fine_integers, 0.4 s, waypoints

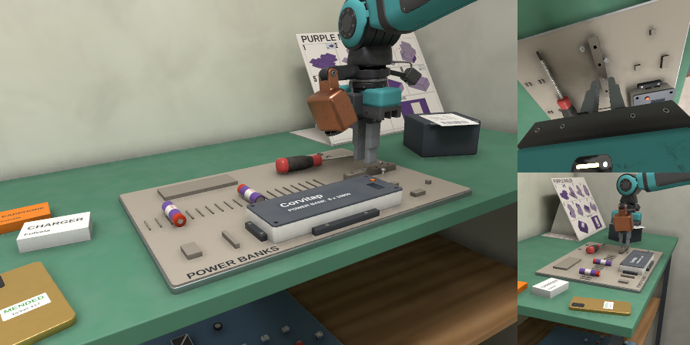R 522 -78 900, 0 0 -100, -100 4 0, 18. Camera 25 431 1106, 82 -47 -32, -51 -86 -5
52157,-7825,90041,-21698,22675,46,1768

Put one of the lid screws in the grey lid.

52194,-7815,88348,-21708,22680,35,1768
